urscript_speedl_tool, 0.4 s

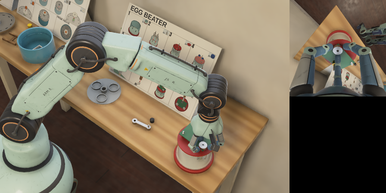R 182 1028 677, 0 100 0, -93 1 37, 32, tips 0 -23 147, 21 12 147, -21 12 146. Base. Camera 1170, 0 76 65, 100 0 0

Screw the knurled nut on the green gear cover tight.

speedl(in_tool([0.000, 0.000, 0.000, 0.00, 0.00, 0.00]), a=5)
rq_move(227)
set_thumb([0.000, 0.023, -0.007])
set_index([-0.028, -0.017, -0.013])
set_middle([0.028, -0.017, -0.011])
set_base([0.000, 0.000, 0.000])
